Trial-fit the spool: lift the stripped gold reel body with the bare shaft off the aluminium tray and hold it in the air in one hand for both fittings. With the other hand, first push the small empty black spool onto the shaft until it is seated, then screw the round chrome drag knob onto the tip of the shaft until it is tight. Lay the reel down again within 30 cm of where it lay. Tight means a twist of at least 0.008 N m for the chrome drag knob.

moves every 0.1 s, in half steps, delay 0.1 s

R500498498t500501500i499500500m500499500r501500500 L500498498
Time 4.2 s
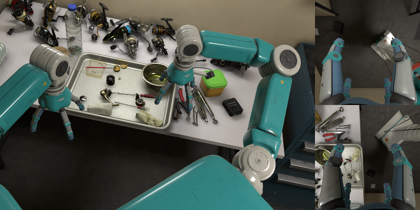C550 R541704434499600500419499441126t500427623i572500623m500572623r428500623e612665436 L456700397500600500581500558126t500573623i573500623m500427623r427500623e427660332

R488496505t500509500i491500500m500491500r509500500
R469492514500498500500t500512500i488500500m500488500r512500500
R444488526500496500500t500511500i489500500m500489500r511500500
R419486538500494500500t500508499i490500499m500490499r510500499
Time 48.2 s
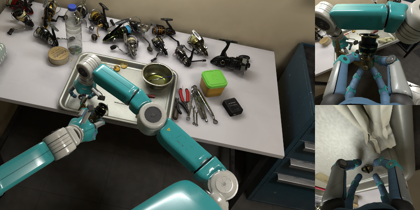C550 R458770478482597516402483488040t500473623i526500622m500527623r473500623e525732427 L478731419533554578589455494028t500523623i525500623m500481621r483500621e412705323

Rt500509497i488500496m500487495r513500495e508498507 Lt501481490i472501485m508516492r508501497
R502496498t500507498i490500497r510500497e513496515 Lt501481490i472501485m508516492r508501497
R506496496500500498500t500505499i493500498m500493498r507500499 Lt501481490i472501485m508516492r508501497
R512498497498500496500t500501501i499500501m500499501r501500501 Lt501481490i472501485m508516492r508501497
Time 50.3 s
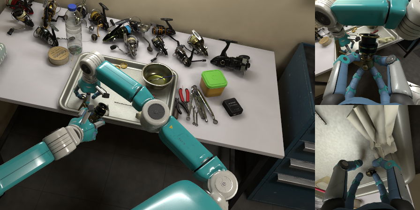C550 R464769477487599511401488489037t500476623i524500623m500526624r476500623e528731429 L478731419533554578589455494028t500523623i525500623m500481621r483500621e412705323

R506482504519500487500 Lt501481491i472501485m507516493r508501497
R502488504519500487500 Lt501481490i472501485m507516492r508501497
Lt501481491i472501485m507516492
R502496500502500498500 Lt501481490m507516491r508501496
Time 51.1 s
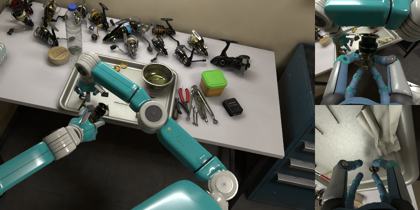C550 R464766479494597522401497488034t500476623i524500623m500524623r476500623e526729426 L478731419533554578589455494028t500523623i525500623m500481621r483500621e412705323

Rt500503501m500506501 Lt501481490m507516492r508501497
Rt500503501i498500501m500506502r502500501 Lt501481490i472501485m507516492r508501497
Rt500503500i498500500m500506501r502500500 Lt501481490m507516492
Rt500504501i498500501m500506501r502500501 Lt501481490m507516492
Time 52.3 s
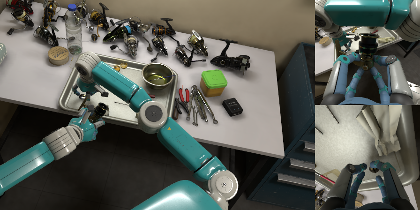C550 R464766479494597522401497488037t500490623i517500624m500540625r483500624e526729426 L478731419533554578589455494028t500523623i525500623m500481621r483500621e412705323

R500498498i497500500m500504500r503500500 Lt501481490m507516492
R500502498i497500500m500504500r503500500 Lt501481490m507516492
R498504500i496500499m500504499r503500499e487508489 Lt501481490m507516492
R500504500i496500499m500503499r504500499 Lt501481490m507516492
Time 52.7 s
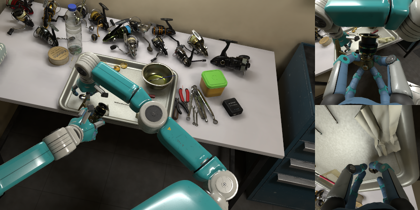C550 R464766479494597522401497488041t500490623i514500624m500545625r486500624e526729426 L478731419533554578589455494028t500523623i525500623m500481621r483500621e412705323

R498502498m500503499r504500499 Lt501481490m507516492
R502500500m500504499 Lt501481490m507516492
Rm500505500 Lt501481490m507516492
Rm500505500 Lt501481490m507516492
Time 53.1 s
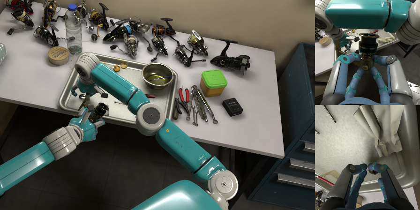C550 R464767479494597522401497488045t500490623i510500623m500548624r490500623e524731425 L478731419533554578589455494028t500523623i525500623m500481621r483500621e412705323

Lt501481490m507516492r508501496
Rm500502499 Lt501481490m507516492r508501496
Lt501481490m507516492
Lt501481490i472501485m507516492r508501497
Lt501481490i472501485m507516492r508501497
R502502500 Lt501481490i472501485m507516492r508501497
R502506502 Lt501481490m507516492
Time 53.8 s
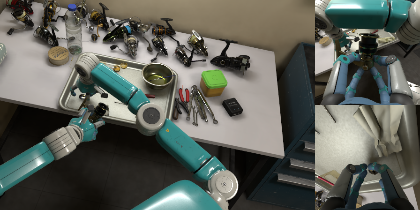C550 R464767479494597522401497488049t500490623i510500623m500553623r490500623e524731425 L478731419533554578589455494028t500523623i525500623m500481621r483500621e412705323

R502510502 Lt501481490m507516492
R502508500 Lt501481490m507516492
R502504498 Lt501481490m507516492
Lt501481490m507516492
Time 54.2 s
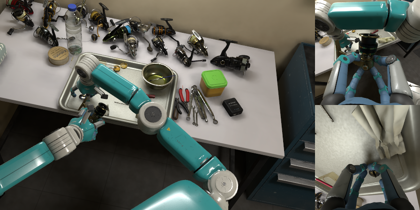C550 R464770479494597522401497488049t500490623i510500623m500553623r490500623e526731427 L478731419533554578589455494028t500523623i525500623m500481621r483500621e412705323

Lt501481490m507516492
Lt501481490m507516492
Rm500494500 Lt501481490m507516492
Lt501481490m507516492
Rm500494500 Lt501481490m507516492
Rm500494500 Lt501481490m507516492r508501496
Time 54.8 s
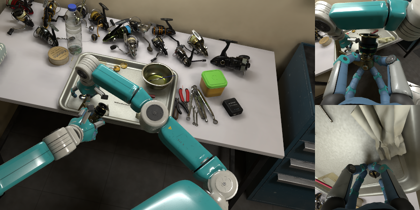C550 R464770479494597522401497488046t500490623i510500623m500549623r490500623e527731428 L478731419533554578589455494028t500523623i525500623m500481621r483500621e412705323

Rm500494500 Lt501481490m507516492r508501496
Rm500495500 Lt501481490m507516492
Rm500495500 Lt501481491i472501485m507516493r508501497
Rm500495500 Lt501481490m507516492r508501497
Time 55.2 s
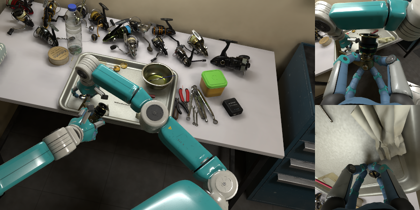C550 R464770479494597522401497488039t500490623i510500623m500543623r490500623e527731428 L478731419533554578589455494028t500523623i525500623m500481621r483500621e412705323

Lt501481490i472501485m507516492r508501497
Rm500496500 Lt501481491i472501485m507516492r508501497
Rm500496500 Lt501481491i472501485m507516492r508501497
Lt501481491i472501485m507516492r508501497
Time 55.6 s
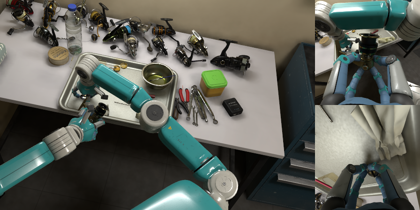C550 R464770479494597522401497488035t500490623i510500623m500538623r490500623e527731428 L478731419533554578589455494028t500523623i525500623m500481622r483500621e412705323

Lt501481490m507516492r508501496
R504496500m500496500 Lt501481490i471501484m507516492r508501496
R520494502i499500499 Lt501481490i471501484m507516492r508501496
R538492501m500496500 Lt501481490i472501485m507516492r508501497
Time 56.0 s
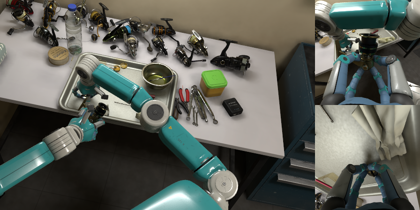C550 R465770479494597522401497488033t500490623i510500623m500536623r490500623e527731429 L478731419533554578589455494028t500523623i525500623m500481622r483500621e412705323

R552494500m500496500 Lt501481490i472501485m507516492r508501497
R556498498 Lt501481490i472501485m507516492r508501497
R560498501m500498499e575482538 Lt501481491i472501485m507516492r508501497e500500500
R558500500i501500501m500499499 Lt501481491i472501485m507516492
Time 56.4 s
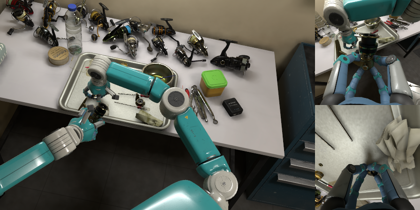C550 R476769480494597522401497488030t500490623i509500623m500534623r490500623e544727441 L478731419533554578589455494028t500523623i525500623m500481622r483500621e412705323

R546502499m500500499 Lt501481491i472501485m507516492
R532502498m500503500 Lt501481491i472501485m507516492
R518500499m500504501 Lt501481490m507516492r508501496
Rm500502501 Lt501481490i471501484m507516492r508501496
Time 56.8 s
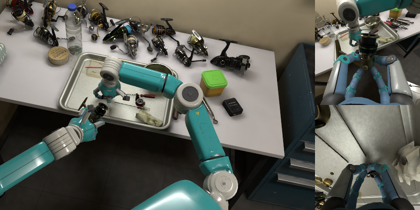C550 R485770480494597522401497488031t500490624i510500623m500534623r490500623e556724446 L478731419533554578589455494028t500523623i525500623m500481622r483500621e412705323

Lt501481490i471501484m507516492r508501496
Rm500499500 Lt501481491i472501485m507516492r508501497
Lt501481490i472501485m507516492r508501497
Lt501481490i472501485m507516492r508501497
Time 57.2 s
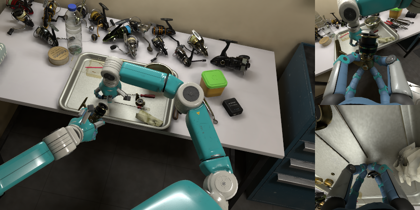C550 R485770481494597522401497488032t500490624i510500623m500536623r490500623e557724447 L478731419533554578589455494028t500523623i525500623m500481622r483500621e412705323

Rt500497499i503500500m500505500r497500500 Lt501481491i472501485m507516492
Lt501481491i472501485m507516492
Lt501481491i472501485m507516492
Rt500497499i503500500m500505500r497500500 Lt501481491i472501485m507516492
